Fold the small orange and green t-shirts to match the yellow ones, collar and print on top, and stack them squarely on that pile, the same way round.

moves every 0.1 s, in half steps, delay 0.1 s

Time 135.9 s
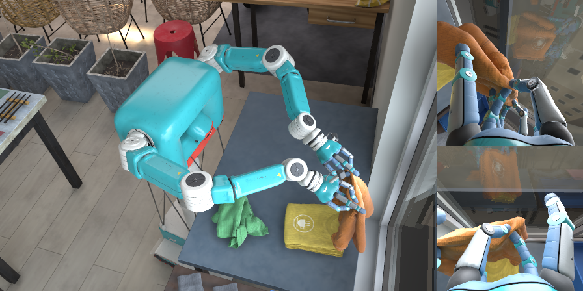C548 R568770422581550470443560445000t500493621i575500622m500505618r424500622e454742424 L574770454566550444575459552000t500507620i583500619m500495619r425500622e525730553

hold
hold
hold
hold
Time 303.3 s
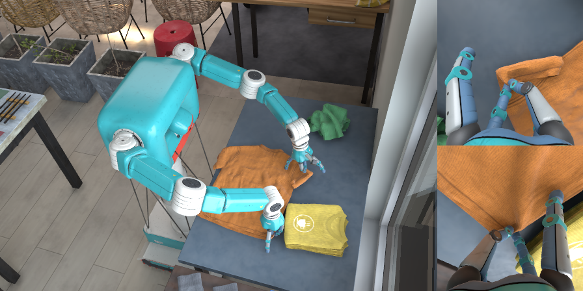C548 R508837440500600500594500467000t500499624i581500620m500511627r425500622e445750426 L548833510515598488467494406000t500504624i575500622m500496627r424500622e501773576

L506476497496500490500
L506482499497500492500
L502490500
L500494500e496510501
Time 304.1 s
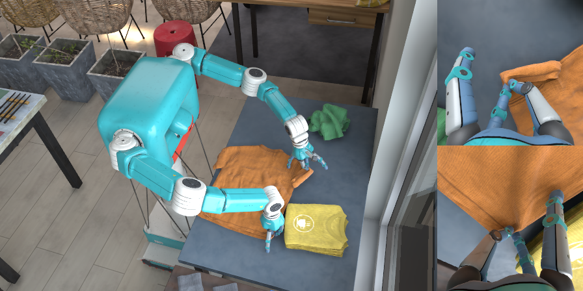C548 R508837440500600500594500467000t500499624i582500620m500511627r425500622e445750426 L550829510520597487467494406000t500504624i575500622m500496627r424500622e502772579

hold
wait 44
R498490500 L500492500498500498500
R498482500 L504486499495500495500
R498470500500500498500 L508480499494500491500
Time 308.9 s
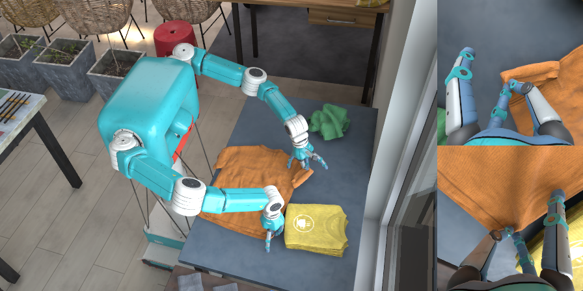C548 R508836440500600500594500467000t500499624i583500619m500511627r425500622e445750426 L550829509521597485467493406000t500504624i575500622m500496627r424500622e502772579

R500462500499500496500 L512474496492500489500
R500456498499500496500 L513468494490500487500
R500454498497500496500 L517466491490500485500
R502456498497500494500 L521470491489502483500
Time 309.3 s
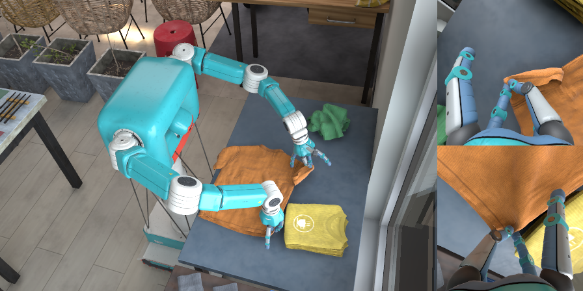C548 R508829440502600499594498467000t500499624i583500619m500511627r425500622e443745424 L553824508530593480466490406000t500504624i575500622m500496627r424500622e504771582

R502462498 L523476490487502482500
R501470496499500494500e493480497 L523484490487500482500
R504478497497498492500 L525490490487500482500
R507484495497500492500 L524492488485500480500
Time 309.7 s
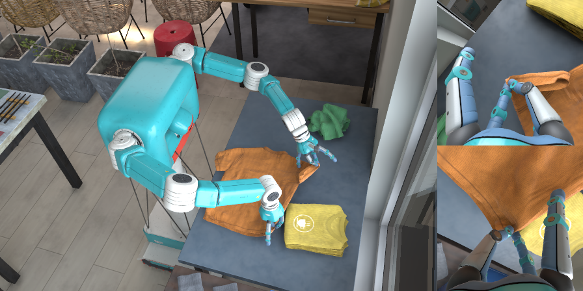C548 R509822439507600498594493467000t500499624i583500619m500511627r425500622e441740423 L559819506541587472464487408000t500504624i575500622m500496627r424500622e505770585

R511486494497500492500 L526494488485500480500
R517488493496500490500 L528496487485500480500
R521488491496500490500 L530496485484500478500
R524490488496500490500 L532496483484500478500
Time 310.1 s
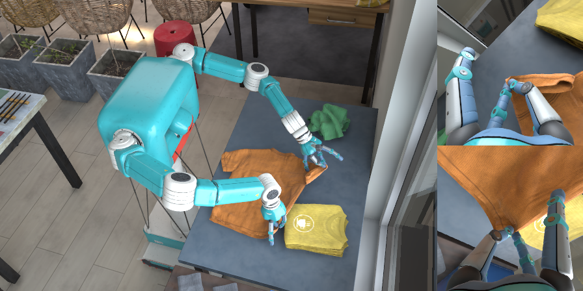C548 R512820437513599495594486468000t500499624i583500619m500511627r425500622e441739423 L566819503554576463462483409000t500504624i575500622m500496627r424500622e505772587

R528492487499500492500t500532470 L534496483484500478500
R532494487499500492500 L536496482484500478500
R534494486496500490500 L536498482485498480500
R532494487496500490500 L532498485487498482500
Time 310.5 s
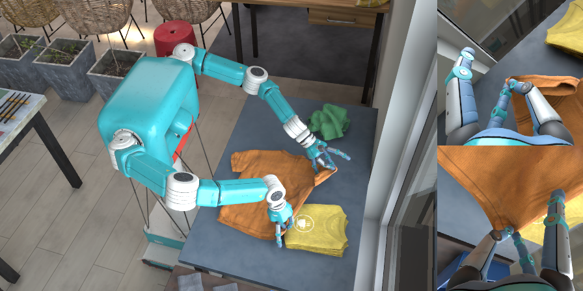C548 R519819434519598494593480468000t500499624i583500619m500511627r425500622e442740424 L574818499565562455458479411000t500504624i575500622m500496627r424500622e504775585

R526494488497500492500 L526498486489500483500
R521496491497500494500 L522496488492500487500
R513496494 L515496494494500491500
R506498497500500498500 L508496497
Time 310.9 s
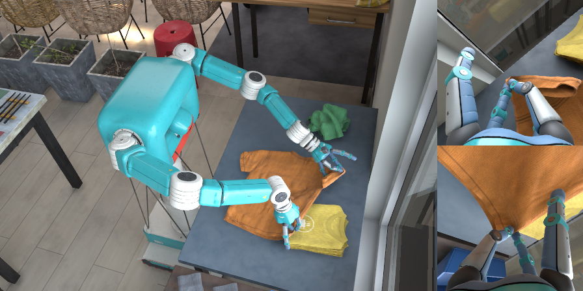C548 R525818432524597491592475468000t500499624i583500619m500511627r425500622e445742426 L580818496571551452457478413000t500504624i575500622m500497627r424500622e501778580

hold
hold
hold
hold
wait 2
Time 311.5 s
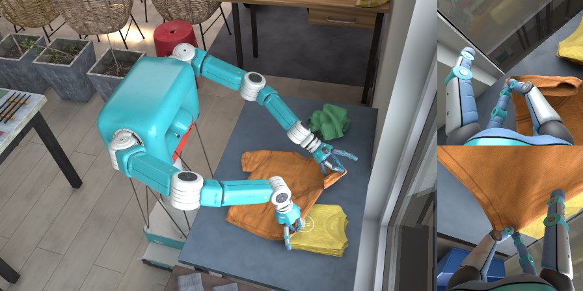C548 R525818432524597492591475468000t500499624i583500619m500511627r425500622e445743427 L581818495571550451456478413000t500504624i575500622m500497627r424500622e501778579

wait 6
L494490503500500502500
L492486503503500504500
R496496503500500502500 L491480506505500507500
L487478506506500509500
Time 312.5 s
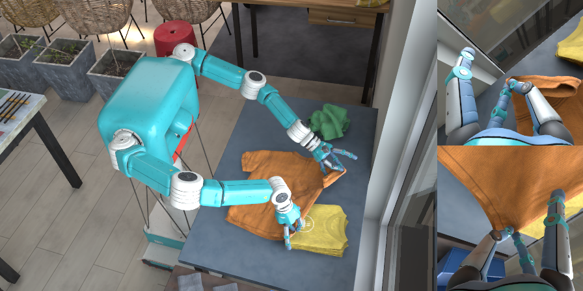C548 R525818432524597492591475468000t500499624i583500619m500511627r425500622e445743427 L580817496570552452457478413000t500504624i575500622m500497627r424500622e501777580

R494496503 L483474509508500511500
R494498503502500502500e498492502 L480472511508500513500
R492498503e505494503 L473470510510500515500
R492498503500500502500e498496500 L470474515513500516500
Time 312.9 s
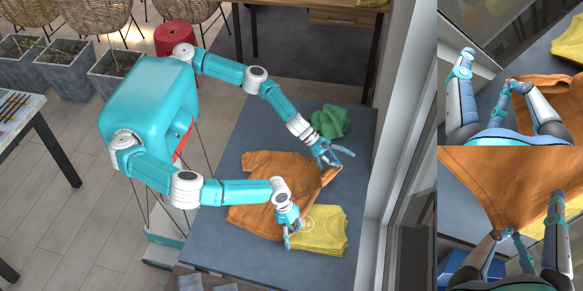C548 R525818432522597493592476468000t500499624i583500619m500511627r425500622e445742427 L576812498565561455459479411000t500504624i575500622m500497627r424500622e504773583

R490500504500500502500e500502498 L468476515513500518500
R490498504500500502500 L466476515513500520500
R489498506500500502500 L462482516515500520500
R488498504500500502500 L462482518515500520500
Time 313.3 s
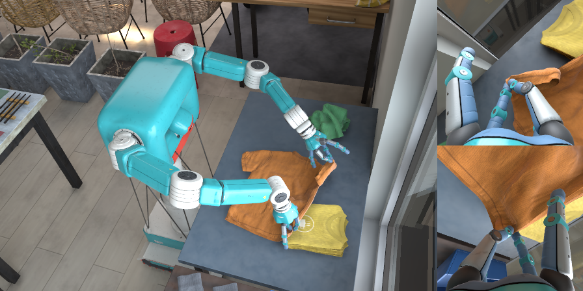C548 R523819433521598493592478468000t500499624i583500619m500511627r425500622e445742427 L569808501556573462461482410000t500504624i575500622m500497627r424500622e506768585

R488500504 L460486518516500522500
R488502504500500502500 L462490518513500520500
R489502506 L462496518513500518500
R487502506500500502500 L463500520511500517500
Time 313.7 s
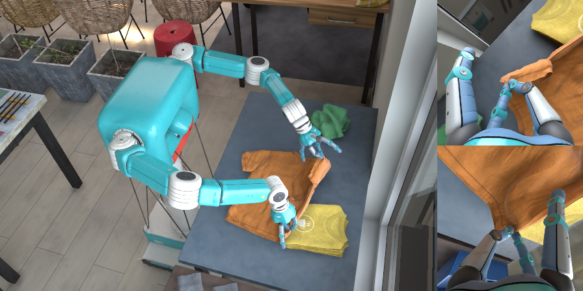C548 R521819434519598493592479468000t500499624i583500619m500511627r425500622e444741426 L560806505544585470464486408000t500504624i575500622m500497627r424500622e506764586

R487502506502500502500 L463504520510500515500
R487504506502500502500 L463508520510500515500
R487506506500500502500 L462512518511500517500
R487506506501500504500 L464514518511500517500
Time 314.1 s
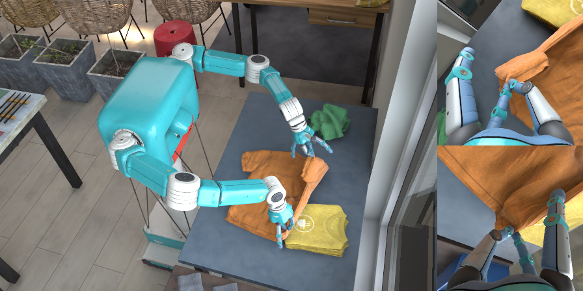C548 R518821435518598494593481468000t500499624i583500619m500511627r425500622e443741425 L552808509534591477465489407000t500504624i575500622m500497627r424500622e507763588

R487506506 L466516517510500515500
R487508506 L466516517510500513500
R485508504 L468518515508500511500
R485510506 L470520515508500511500
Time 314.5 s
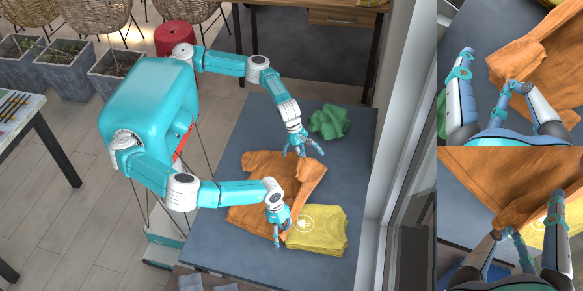C548 R516823436517598495593482468000t500499624i583500619m500511627r425500622e442741424 L545812512524596483466492406000t500504624i575500622m500497627r424500622e507764589

R487510506 L472524515508500511500
R487512508 L474528514506500509500
R487510506 L476528512505500507500
R489510506 L480524511505500507500
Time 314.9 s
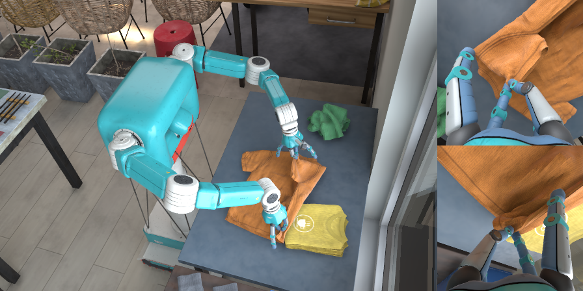C548 R513826438517598495593482468000t500499624i583500619m500511627r425500622e441742423 L539818515517598488467494406000t500504624i575500622m500497627r424500622e507767590

R490508504 L483522509505500507500
R492506503 L487518506505500505500
R494504503 L490512504503500504500
R494502503 L492508503
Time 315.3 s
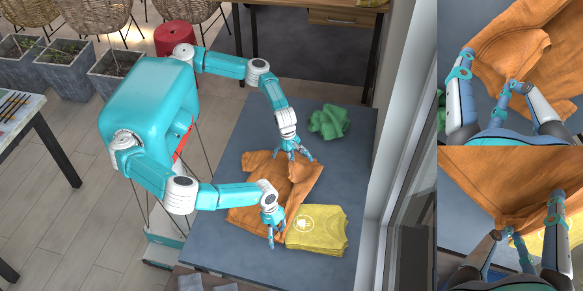C548 R512828438517598495593482468000t500499624i583500619m500511627r425500622e441742423 L536823517512599491467496406000t500504624i575500622m500497627r424500622e507769590

L494504503500500502500
hold
hold
hold
hold
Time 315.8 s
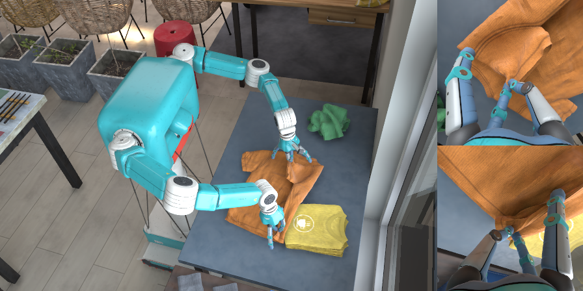C548 R511829439517598495593482468000t500499624i583500619m500511627r425500622e441743423 L535825517511599492467496406000t500504624i575500622m500496627r424500622e507770590

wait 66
R496500501 L498502500
R494502501500500502500 L498508500502500500500
R494504501 L496514501502500502500
R494506503500500502500 L494516503
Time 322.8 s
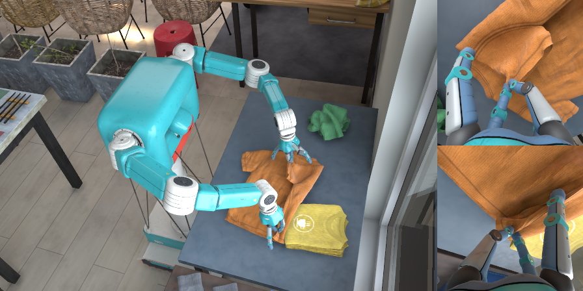C548 R511829439516599495593483468000t500499624i583500619m500511627r425500622e441743422 L535826517511599493467497406000t500504624i575500622m500497627r424500622e506771590

R492508503500500502500 L494518503502500502500
R490508504500500502500 L496516503502500502500
R490508504500500502500 L496516501503500504500
R492508503500500502500 L496516503
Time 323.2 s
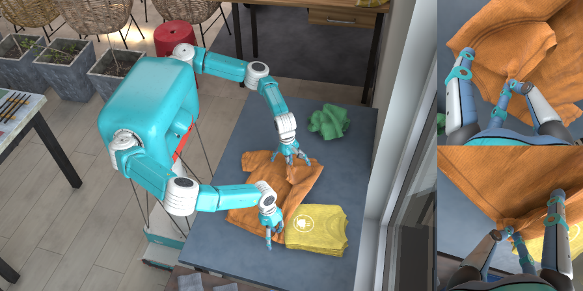C548 R509832439514599495593485467000t500499624i583500619m500511627r425500622e441744422 L535830518509599494467497406000t500504624i575500622m500496627r424500622e506773589

R494506503500500502500 L496514503502500502500
R494504503 L496510501
hold
L498500500
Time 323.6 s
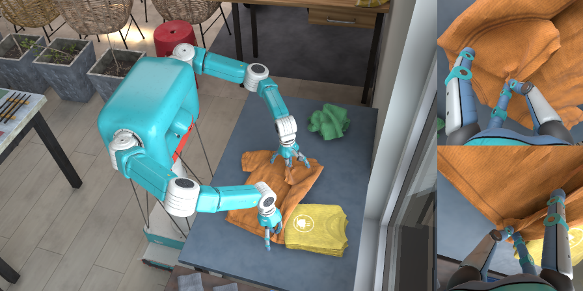C548 R508833440513599495593486467000t500499624i583500619m500511627r425500622e441745423 L534834518508600495467498406000t500504624i575500622m500497627r424500622e505774588

hold
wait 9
R496498501m500453449e500494502
R494498503t500526476i504500497m500458458r497500498 Lt500473477i503500499m500544459r497500498
R493498505t500507491i507500495m500478481r488500494 Lt500493492i512500494m500524481r489500494
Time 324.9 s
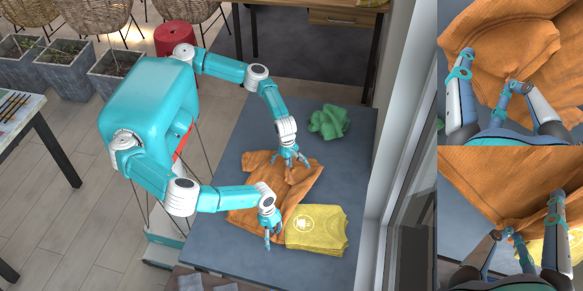C548 R508833440513599495593486467000t500499624i583500619m500511627r425500622e441744423 L534834518508600495467498406000t500504624i575500622m500497627r424500622e505774588

R492498503t500485499i512500491m500504495r485500491 Lt500514499i519500489m500498494r485500491
R492498501t500480500i510500492m500511497r483500488 Lt500517500i514500491m500478498r486500491
R492498503t500478501m500514498 Lt500519500i510500492m500475496r489500492
R492498503t500488501i505500496m500511501r491500492 Lt500511500i506500495m500479499r492500494
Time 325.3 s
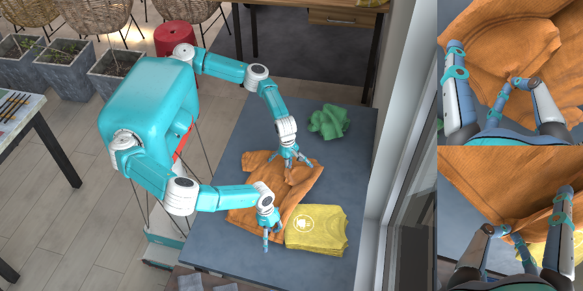C548 R507834440513599495593486467010t500488622i591500613m500512622r411500615e441744422 L534834518508600495467498406007t500514623i591500613m500495623r411500615e505774588

R494498503500502502500t500497501i504500496m500505501 Lt500503500m500492500
R490498504m500501501 L498490502m500499501
R485500506503500504500r497500497 L498480502500496502500t500498500e500500500
R479500507503500506500r497500497 L499470504502494502500m500502500
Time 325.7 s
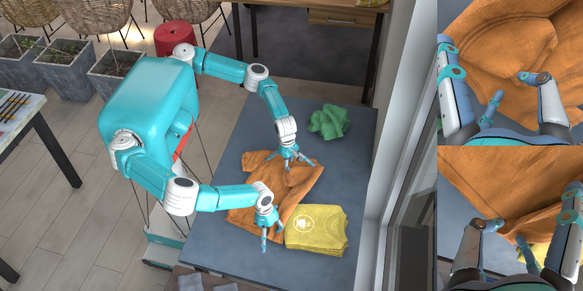C548 R505834441512599495593487467031t500478623i595500609m500522623r406500611e441743422 L534833518508600495467498406035t500524623i597500608m500476623r404500608e505774588

R475500510504500510500 L496466503502492502500
R472496513504500512500i500500501 L495466505502486502500
R470490515504500510500 L491470506500482502500
R472474515503502508500 L485474504500474502500
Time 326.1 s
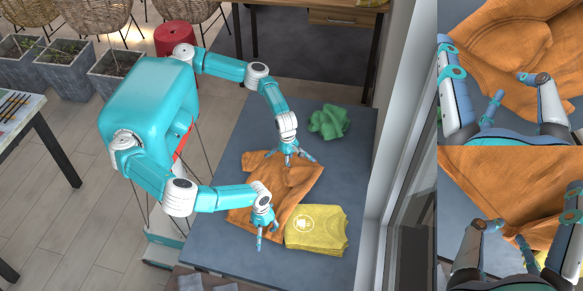C548 R501834443506600498594494467030t500478623i596500608m500522623r407500611e440743421 L534827519506600497474499403032t500523623i597500608m500477623r404500608e506772588

R476462514503502508500 L481480507501468504500
R476462516501502506500 L473484508501464504500
R475470518501504504500e492474499 L467486511501464504500
R471476521500504502500i500500499e492476499 L461486512501464504500
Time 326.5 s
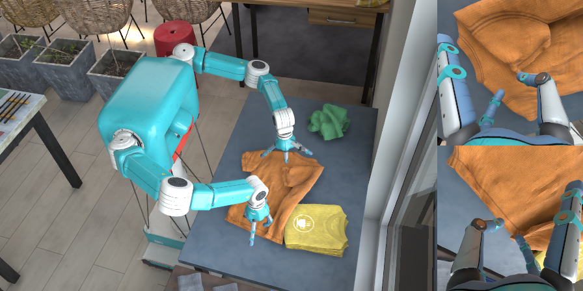C548 R495828446501600500594499465030t500478623i596500609m500522623r407500611e437739420 L530823520505600499496499400032t500523623i597500608m500477623r404500608e506771590

R467480523500506502500e489478498 L457488513501464504500
R463486524500506500500i501500499 L456492513501464504500
R464488526500506500500 L456492513499464504500
R462490526500504500500 L456492513499464504500
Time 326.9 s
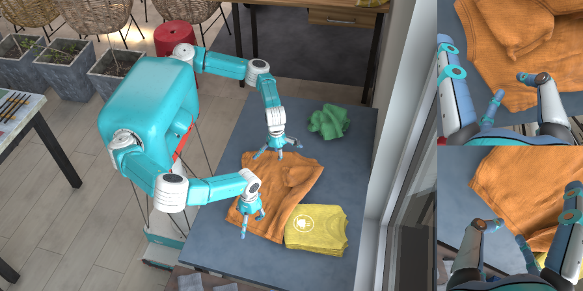C548 R488825451500600500592500461030t500478623i596500609m500522623r407500611e435734419 L521821523503600500523499403032t500523623i597500608m500477623r404500608e507772593

R462494526500504500500 L456494513501466504500
R463498524500506500500 L456498513501464504500
R463500524500506500500 L455498511500464502500
R463504524500504500500 L457500511500464502500
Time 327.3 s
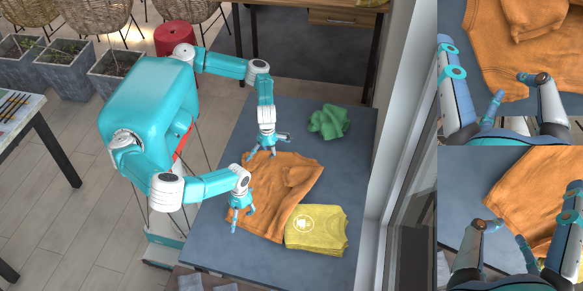C548 R481824457500600500591500458030t500478623i597500608m500522623r407500611e433732419 L512821525500600500548500412032t500523623i597500608m500477623r404500608e507775596

R465506522500504500500 L455504511500464502500
R469508519e500496502 L455510511500464502500e500506510
R474508516500504500500e503496504 L453512511500464500500e499504508
R480506513 L455512511500466500500
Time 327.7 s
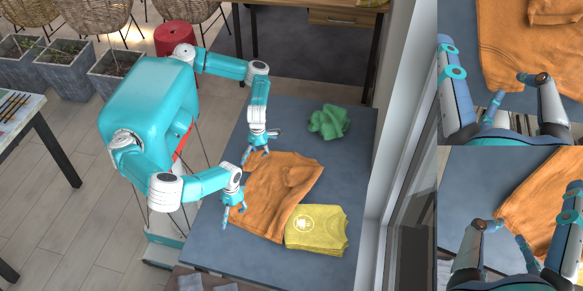C548 R474826461500600500589500455030t500478623i596500608m500522623r407500611e432731418 L503822527500600500569500428032t500523623i597500608m500477623r404500608e506778598

R485504508 L457514511500468502500
R492502503 L463514510500474502500
L469510507500478500500
R498498500 L477508506500484500500
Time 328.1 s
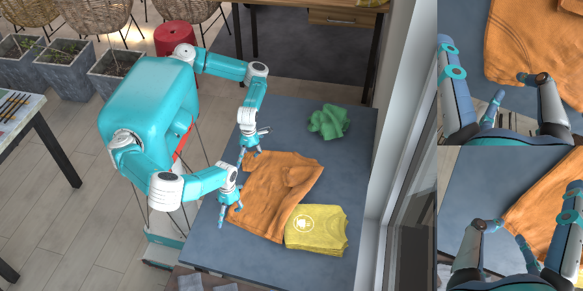C548 R471827463500600500589500454030t500478623i596500608m500522623r407500611e433731419 L494826529500600500584500446032t500523623i597500608m500477623r404500608e505781600

L482504503500488500500
L490502502
hold
hold
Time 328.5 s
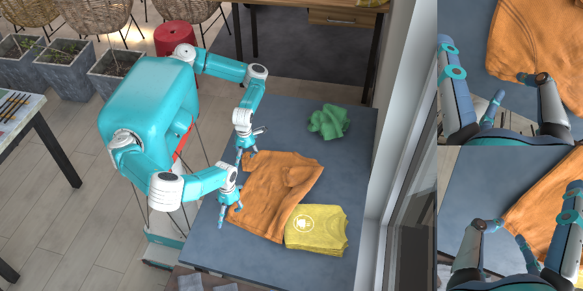C548 R471827463500600500589500454030t500478623i596500608m500522623r407500611e433731419 L490827530500600500589500454032t500523623i597500608m500477623r404500608e505783600

hold
R496500503 L499500504500498500500
R495504505 L499504508
R491510507 L500510510500496500500
R491512509 L502514512502494500500
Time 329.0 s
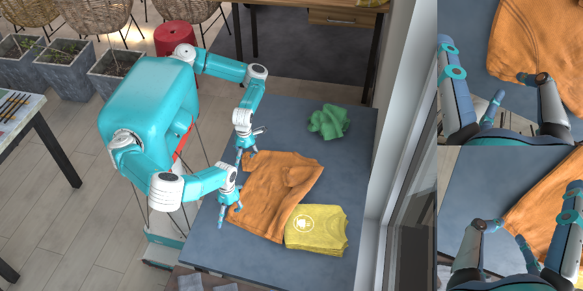C548 R470828463500600500589500454030t500478623i596500608m500522623r407500611e433732419 L490828531500600500589500455032t500523623i597500608m500477623r404500608e504784601

R491514507 L502516510502494500500
R493516507502500500500 L501516508500496500500
R495518505 L499518504500496500500
R498518500 L498518502
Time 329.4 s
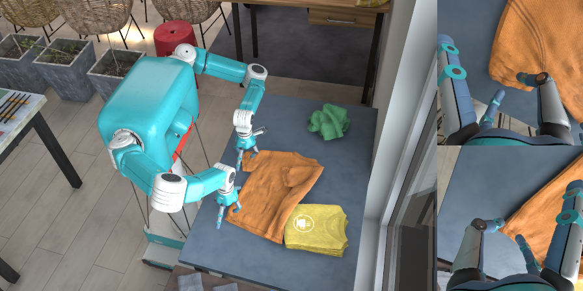C548 R469831465500600500589500454030t500478623i596500608m500522623r407500611e434734419 L491832533500600500591500458032t500523623i597500608m500477623r404500608e504786603

R500518500 L498516500
R498518500 L498516500
R498514500 L498512500
R498510500 L498508500
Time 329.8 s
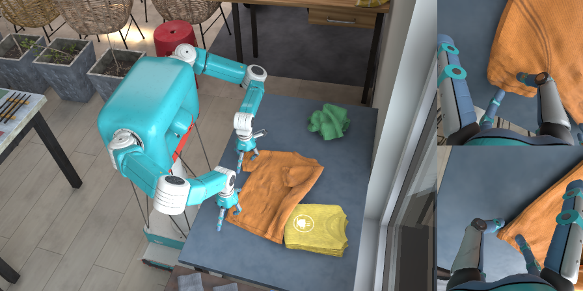C548 R469836465500600501589500454030t500478623i596500608m500522623r407500611e436737419 L491836533500600501591500459032t500523623i597500608m500477623r404500608e503788603

hold
hold
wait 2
R500498500 L500498500
R500500500 L500500500
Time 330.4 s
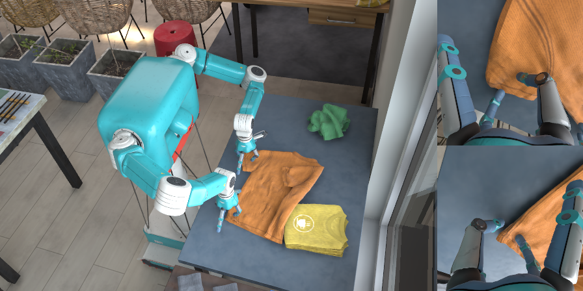C548 R469837465500600501589500454030t500478623i596500608m500522623r407500611e436738419 L491837533500600501591500459032t500523623i597500608m500477623r404500608e503788603

R498502500 L498502500
R498502500 L498504500
R498502500 L498504500
R498504500 L498504500
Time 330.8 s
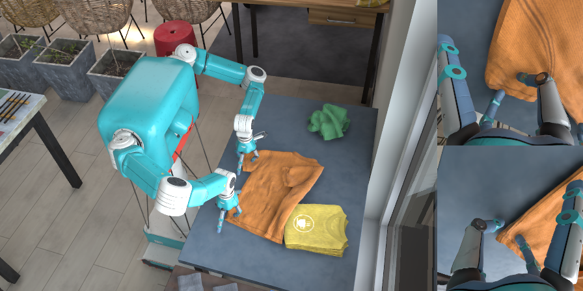C548 R469838465500600501589500454030t500478623i596500608m500522623r407500611e436739419 L491839533500600501591500459032t500523623i597500608m500477623r404500608e503789603

R498504500
L498504500
Lm500499501
Rm500501501
L500502500
Lt500496499i498500501m500505499r501500501
Rt500500499 Lt500493497i496500504m500510496r504500503
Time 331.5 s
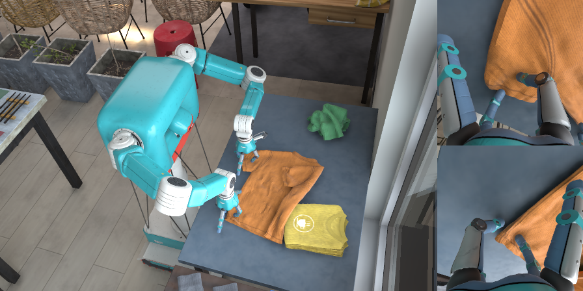C548 R469839465500600500589500454029t500478623i596500608m500521622r407500611e437739419 L491839533500600501591500459031t500522623i597500608m500478623r404500608e503789603

Rm500502502 Lt500493497i495500504m500510496r507500506
L498500502t500496499i495500504m500505498
Lt500500501i495500504m500499501r505500504
Rt500500501 Lt500502502i495500504m500497502r503500502
